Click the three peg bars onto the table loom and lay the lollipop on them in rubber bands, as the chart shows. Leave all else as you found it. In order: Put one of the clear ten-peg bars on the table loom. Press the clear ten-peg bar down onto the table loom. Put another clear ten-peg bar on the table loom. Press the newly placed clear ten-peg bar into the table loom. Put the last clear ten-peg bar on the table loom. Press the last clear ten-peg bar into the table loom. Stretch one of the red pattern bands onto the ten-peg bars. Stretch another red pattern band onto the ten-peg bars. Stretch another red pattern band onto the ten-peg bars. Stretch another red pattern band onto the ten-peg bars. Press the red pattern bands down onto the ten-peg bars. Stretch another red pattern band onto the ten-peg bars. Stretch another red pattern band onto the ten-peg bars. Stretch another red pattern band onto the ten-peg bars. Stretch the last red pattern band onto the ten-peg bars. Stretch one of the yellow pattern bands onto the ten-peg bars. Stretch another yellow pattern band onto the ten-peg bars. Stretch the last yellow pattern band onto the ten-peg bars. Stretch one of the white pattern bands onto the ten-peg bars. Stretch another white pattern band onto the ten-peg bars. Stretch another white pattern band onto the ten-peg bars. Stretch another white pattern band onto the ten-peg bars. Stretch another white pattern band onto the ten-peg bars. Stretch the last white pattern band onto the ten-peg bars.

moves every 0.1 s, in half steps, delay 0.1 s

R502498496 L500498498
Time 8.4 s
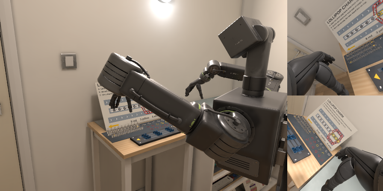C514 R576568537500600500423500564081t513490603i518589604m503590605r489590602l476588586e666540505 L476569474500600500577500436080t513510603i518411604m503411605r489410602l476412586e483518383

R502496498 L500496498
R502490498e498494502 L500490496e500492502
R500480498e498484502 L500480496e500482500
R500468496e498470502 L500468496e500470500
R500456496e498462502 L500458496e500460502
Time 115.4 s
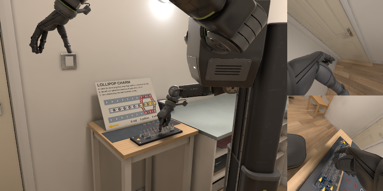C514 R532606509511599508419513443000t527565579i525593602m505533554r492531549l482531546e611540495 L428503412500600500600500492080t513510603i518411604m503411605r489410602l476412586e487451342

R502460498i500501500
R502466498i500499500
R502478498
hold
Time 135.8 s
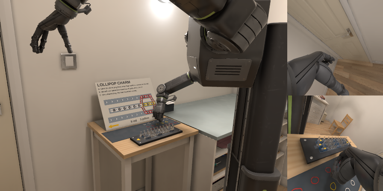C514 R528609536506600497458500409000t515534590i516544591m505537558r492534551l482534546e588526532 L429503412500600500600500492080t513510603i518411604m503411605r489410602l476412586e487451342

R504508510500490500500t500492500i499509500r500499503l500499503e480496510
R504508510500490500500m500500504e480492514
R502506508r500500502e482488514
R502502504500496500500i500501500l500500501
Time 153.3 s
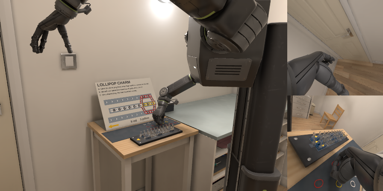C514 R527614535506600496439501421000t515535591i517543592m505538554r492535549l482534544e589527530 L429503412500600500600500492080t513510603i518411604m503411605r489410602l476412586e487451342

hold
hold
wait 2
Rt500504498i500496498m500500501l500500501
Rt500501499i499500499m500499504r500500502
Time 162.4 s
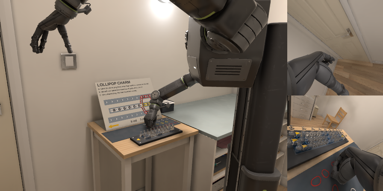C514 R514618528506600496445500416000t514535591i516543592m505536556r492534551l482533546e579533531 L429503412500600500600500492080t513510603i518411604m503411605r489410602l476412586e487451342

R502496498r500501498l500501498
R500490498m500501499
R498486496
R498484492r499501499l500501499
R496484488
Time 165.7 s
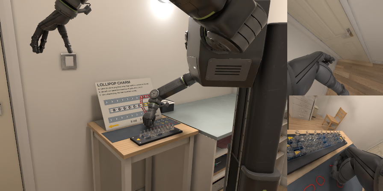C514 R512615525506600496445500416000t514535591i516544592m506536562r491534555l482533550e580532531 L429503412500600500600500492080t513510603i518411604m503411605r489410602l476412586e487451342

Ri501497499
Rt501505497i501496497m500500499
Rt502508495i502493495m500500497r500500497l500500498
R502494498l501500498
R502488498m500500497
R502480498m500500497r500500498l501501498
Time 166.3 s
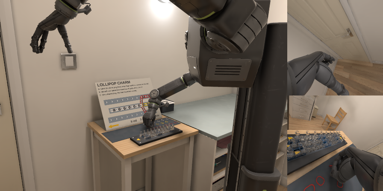C514 R512615525506600496445500416000t515535592i517543593m506536560r491534553l482533548e580532531 L429503412500600500600500492080t513510603i518411604m503411605r489410602l476412586e487451342

R502476498r500500498
R502472498m500500497r500500498l500500498
R502472498r500500498l500500498
R500476498m500500497r500500498
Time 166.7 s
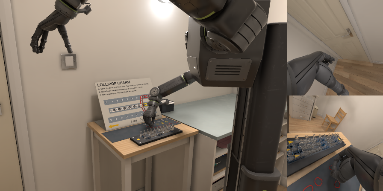C514 R512611525506600496445500416000t515535592i517543593m506536557r492534551l482533546e581529533 L429503412500600500600500492080t513510603i518411604m503411605r489410602l476412586e487451342

R502484498r500500498l500500498
Rm500500498r500501498l500501498
Rm500501498
Rr500501498
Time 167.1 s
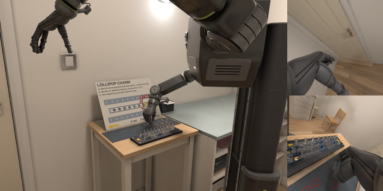C514 R512609525506600496445500416000t515535592i517543593m506536554r492534549l482534543e582528534 L429503412500600500600500492080t513510603i518411604m503411605r489410602l476412586e487451342

Rr500501499l500501499
hold
Rr500501499
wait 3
R506490496500496500500
R514480492500490502500e504480510
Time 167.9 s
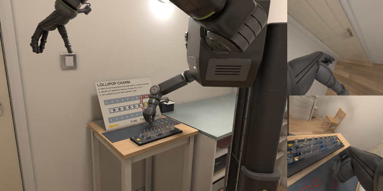C514 R512609525506600496445500416000t515535592i517543593m506537553r492536547l482535542e582528534 L429503412500600500600500492080t513510603i518411604m503411605r489410602l476412586e487451342

R524466486502482502500
R536458481502474502500
R548460475502466504500
R558468471500462504500
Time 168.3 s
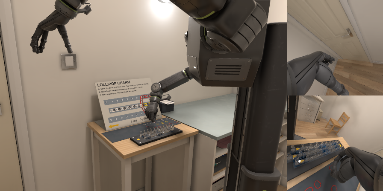C514 R516604523505600498455500411000t515535592i517543593m506537553r492536547l482535542e584523535 L429503412500600500600500492080t513510603i518411604m503411605r489410602l476412586e487451342

R567482465500458504500
R575492461500456504500
R581498457500454504500
R583500455500454504500e538486487
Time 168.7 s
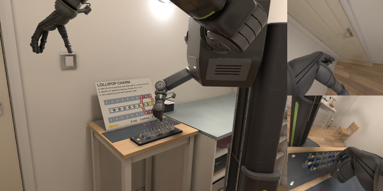C514 R525601518503600499474500403000t515535592i517543593m506537553r492536547l482535542e589518536 L429503412500600500600500492080t513510603i518411604m503411605r489410602l476412586e487451342

R577500459500458502500e540496481
R567502465500464502500e534498481
R552506475500472502500
R540512481500480502500
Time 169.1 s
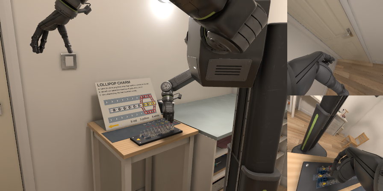C514 R539601511500600500500500400000t515535592i517543593m506537553r492536547l482535542e596516533 L429503412500600500600500492080t513510603i518411604m503411605r489410602l476412586e487451342

R524522490500488500500
R514526496
R506522504
R502514510
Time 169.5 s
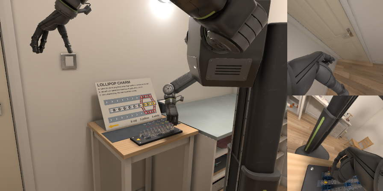C514 R543605510500600500508500400000t515535592i517543593m506537553r492536547l482535542e597517532 L429503412500600500600500492080t513510603i518411604m503411605r489410602l476412586e487451342

R500506512
R500502512
R502502510
R506502508
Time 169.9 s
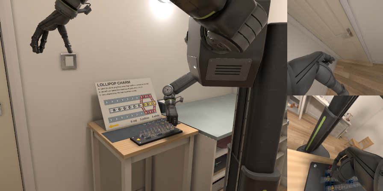C514 R543606512500600500508500400000t515535592i517543593m506537553r492536547l482535542e596518532 L429503412500600500600500492080t513510603i518411604m503411605r489410602l476412586e487451342

R508502506
R506502504
R498502502
R488502502
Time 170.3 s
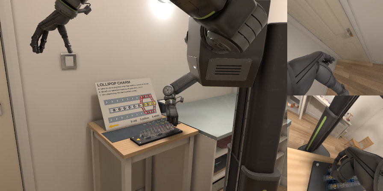C514 R544607513500600500508500400000t515535592i517543593m506537553r492536547l482535542e596518532 L429503412500600500600500492080t513510603i518411604m503411605r489410602l476412586e487451342

R484500502
R488500504
R496498508
R504498512
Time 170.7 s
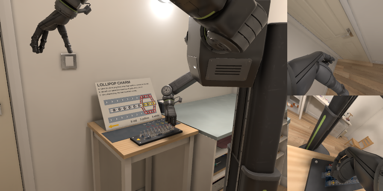C514 R541607514500600500507500400000t515536592i517543593m506537553r492536547l482535542e595519532 L429503412500600500600500492080t513510603i518411604m503411605r489410602l476412586e487451342

R508498516
R508498518
R506498522
R506500524
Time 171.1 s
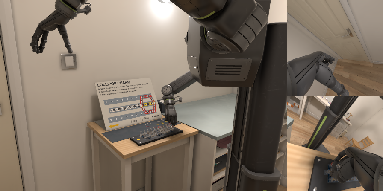C514 R542607517500600500508500400000t515535592i517543593m506537553r492536547l482535542e595518532 L429503412500600500600500492080t513510603i518411604m503411605r489410602l476412586e487451342

R506500524
R508502524
R506502518
R504502514
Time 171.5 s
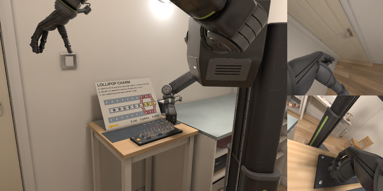C514 R543607521500600499508499400000t515536592i517543593m506537553r492536547l482535542e595518533 L429503412500600500600500492080t513510603i518411604m503411605r489410602l476412586e487451342

R498502508
R494500502
R488500500
R484498498
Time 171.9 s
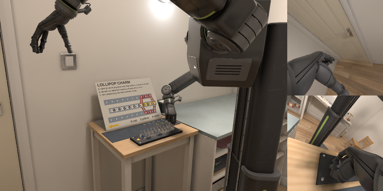C514 R542608522500600500508500400000t515536592i517543593m506537553r492536547l482535542e594519533 L429503412500600500600500492080t513510603i518411604m503411605r489410602l476412586e487451342

R482496498
R484492498
R486492498500512500500
R488492498500526500500
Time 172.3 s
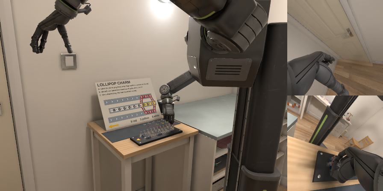C514 R540607522500600500507500400000t515536592i517543593m506537553r492536547l482535542e592519533 L429503412500600500600500492080t513510603i518411604m503411605r489410602l476412586e487451342

R496496496500538500500
R502500496500542502500
R508504496502540502500
R510506496502536500500e532500479
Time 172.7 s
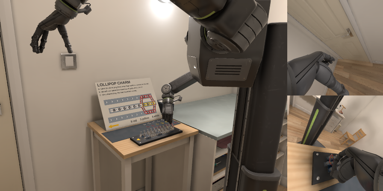C514 R539607522500600500487500401000t515536592i517543593m506537553r492536547l482535542e595520531 L429503412500600500600500492080t513510603i518411604m503411605r489410602l476412586e487451342

R508506496500526500500e520500488
R506506496500514500500
hold
hold
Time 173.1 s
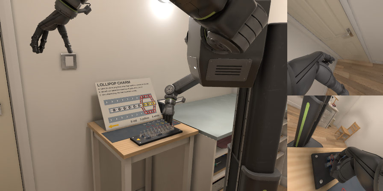C514 R540608522500600500473500404000t515536592i517543592m506537553r492536547l482535542e599520528 L429503412500600500600500492080t513510603i518411604m503411605r489410602l476412586e487451342

Rt500507496
Rt500505497i500495497m500500501r500500501l500500501
Ri500496497m500500502r500500502l500499502
Rm500500503r500499503l501499503
hold
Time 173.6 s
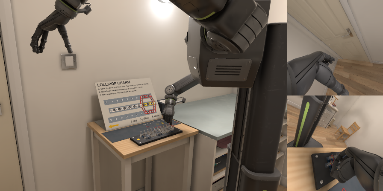C514 R540608521500600500473500404000t515536592i517543592m506537554r492536548l482535543e600520528 L429503412500600500600500492080t513510603i518411604m503411605r489410602l476412586e487451342

Rm500499502
Rr500500501l500500501
hold
Rm500500501
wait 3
R502498496t500504498i500496498
R504498492t500499498i500500499m500500502r500500502l500500501
R504498488t500494498i499506499m500500504l500499503
